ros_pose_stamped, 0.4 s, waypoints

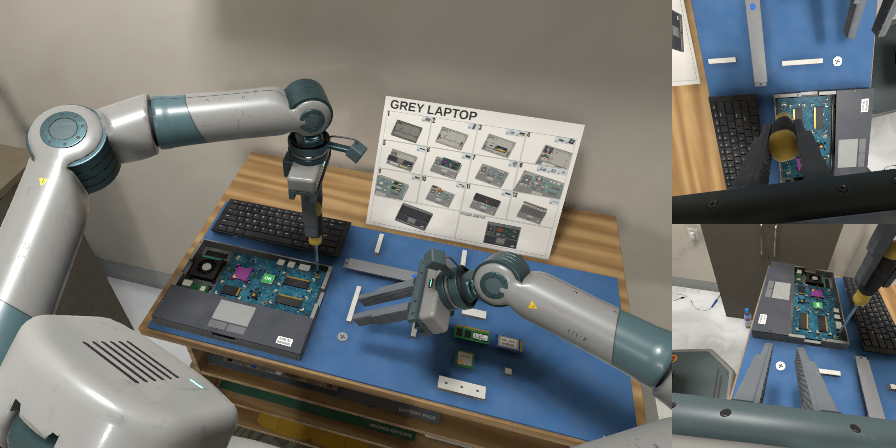R 467 -183 940, 15 78 -61, 98 -19 -1, 32. L 618 -77 997, 0 -1 -100, -99 11 0, 29. Base. Camera -56 -180 1696, 69 6 -72, 8 -100 0
right_pose: {position: {x: 0.4673, y: -0.1832, z: 0.9402}, orientation: {x: -0.694, y: -0.569, z: -0.338, w: 0.283}}
right_gripper: {position: 0.0319}
left_pose: {position: {x: 0.6178, y: -0.0771, z: 0.9974}, orientation: {x: 0.667, y: -0.745, z: 0.001, w: 0.003}}
left_gripper: {position: 0.0286}
base: {forward: 0.0000, left: 0.0000, turn_left: 0.000}

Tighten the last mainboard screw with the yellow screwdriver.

right_pose: {position: {x: 0.4671, y: -0.1829, z: 0.9401}, orientation: {x: -0.694, y: -0.570, z: -0.339, w: 0.282}}
left_pose: {position: {x: 0.6200, y: -0.0790, z: 0.9954}, orientation: {x: 0.199, y: -0.980, z: 0.000, w: 0.002}}
left_gripper: {position: 0.0196}
base: {forward: 0.0000, left: 0.0002, turn_left: 0.000}
